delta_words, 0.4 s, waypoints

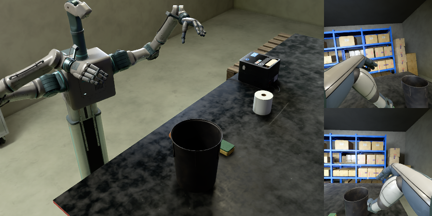R -281 702 1297, 80 60 1, 38 -49 -78, 62, tips 15 9 122, 21 83 123, 4 90 123, -12 87 119, -28 88 104. L 118 705 1684, -2 64 -76, -70 54 47, 93, tips 15 10 122, 21 -103 119, 4 -105 123, -13 -106 119, -28 -102 98. Camera 1990, -3 56 83, 100 5 0

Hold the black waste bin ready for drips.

R right 66 down 49 near 33 tipnear 12 ccw 12 tipright 3 close 25t501523496i500489500m500491499r500500500l500499500 L right 0
